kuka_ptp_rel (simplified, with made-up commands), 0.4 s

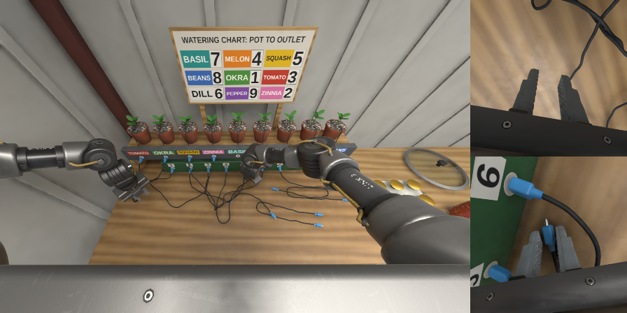R joints 66 2 -112 62 -59 -35 29, 577 -106 22, 36 -19 -91, -81 -54 -21, 20. L joints 83 57 -117 112 -62 -21 13, 417 408 132, 7 8 -99, 78 -63 0, 27. Torso joints 911. Base. Head 0 52. Camera 126 0 780, 62 0 -79, 0 -100 0

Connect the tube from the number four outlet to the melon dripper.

R: PTP_REL {A1 -0.18, A2 -0.20, A3 -0.06, A4 -0.54, A5 0.22, A6 0.14, A7 -0.26}
R: GRIP(0.0)
L: PTP_REL {A1 0.00, A2 0.00, A3 0.00, A4 -0.06, A5 0.02, A6 0.04, A7 -0.05}
